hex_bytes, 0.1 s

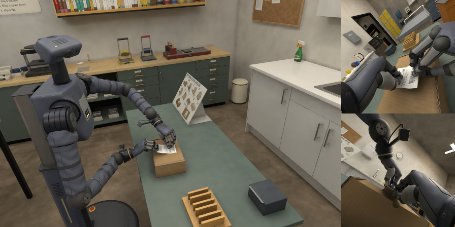R -128 755 1018, 88 42 22, 40 -91 11, 0, tips 16 39 124, 21 51 126, 4 51 124, -12 50 121, -28 49 109. L -59 768 1039, 23 94 -26, -62 35 71, 0, tips 12 -45 122, 21 -50 126, 4 -52 126, -13 -51 121, -27 -53 109. Base. Camera 1664, -3 47 88, 100 6 0

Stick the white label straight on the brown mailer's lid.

7ED8017FF7FE82D7EFFFF800800800800800800800800800800800800800800800800800800800800800FFF800800800800800800800800800800800800800800800800800800
